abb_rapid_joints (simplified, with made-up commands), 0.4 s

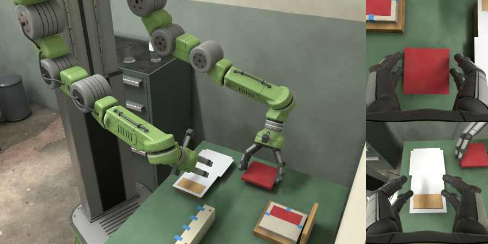R joints -9 17 52 15 82 -115 26, 536 51 896, -24 66 -71, 94 35 0, 72, tips 18 -48 147, 18 40 147, -18 40 147, -18 -40 147. L joints 17 34 34 12 59 -95 26, 658 239 841, 17 -47 -87, -94 -35 0, 107, tips 18 64 147, 18 -59 148, -18 -62 148, -18 62 148. Torso joints 738. Base. Camera 1236 -529 1633, -67 51 -53, 62 79 -2
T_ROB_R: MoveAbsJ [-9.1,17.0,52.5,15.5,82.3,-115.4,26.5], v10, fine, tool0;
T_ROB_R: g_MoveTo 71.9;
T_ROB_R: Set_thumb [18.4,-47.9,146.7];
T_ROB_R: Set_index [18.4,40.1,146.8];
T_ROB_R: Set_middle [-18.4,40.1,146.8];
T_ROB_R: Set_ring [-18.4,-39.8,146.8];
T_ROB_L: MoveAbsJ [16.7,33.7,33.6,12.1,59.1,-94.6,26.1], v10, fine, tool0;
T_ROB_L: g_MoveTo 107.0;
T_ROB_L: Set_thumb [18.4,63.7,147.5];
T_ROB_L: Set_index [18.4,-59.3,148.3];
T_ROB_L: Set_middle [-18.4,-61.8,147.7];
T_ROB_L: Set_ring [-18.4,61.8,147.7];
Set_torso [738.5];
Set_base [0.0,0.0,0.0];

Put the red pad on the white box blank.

T_ROB_R: g_MoveTo 39.9;
T_ROB_R: Set_thumb [18.4,-31.2,146.7];
T_ROB_R: Set_index [18.4,20.9,146.9];
T_ROB_R: Set_middle [-18.4,20.9,146.9];
T_ROB_R: Set_ring [-18.4,-21.6,146.9];
T_ROB_L: MoveAbsJ [16.6,33.9,33.4,12.0,59.1,-94.5,26.1], v10, fine, tool0;
T_ROB_L: g_MoveTo 102.8;
T_ROB_L: Set_thumb [18.4,56.1,146.6];
T_ROB_L: Set_index [18.4,-61.5,147.3];
T_ROB_L: Set_middle [-18.4,-60.6,147.2];
T_ROB_L: Set_ring [-18.4,60.6,147.2];
